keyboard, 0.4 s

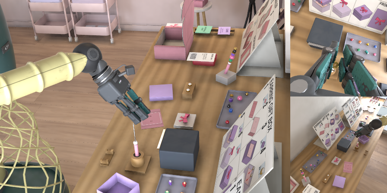R -78 742 1054, 58 80 -15, -25 0 -97, 13. Camera 945, -5 54 84, 100 8 0

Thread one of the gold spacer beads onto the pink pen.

> a6 f2 x5
